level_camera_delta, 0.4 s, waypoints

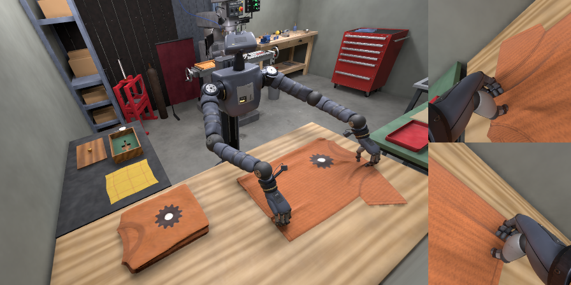R 208 759 469, 0 100 -1, 49 -1 -87, 30, tips 15 23 125, 21 68 126, 4 68 126, -13 68 122, -28 69 109. L 722 759 756, 0 100 0, -48 0 88, 28, tips 15 -25 125, 21 -68 126, 4 -68 125, -13 -68 122, -27 -72 109. Base. Camera 1576, -6 59 81, 100 10 0

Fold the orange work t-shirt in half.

R499506499500500500480t500510500i500488500m500491500r500490500l501492500 L501504499500500500482t500490500i500510500m500508500r500508500l500508500 B500500500
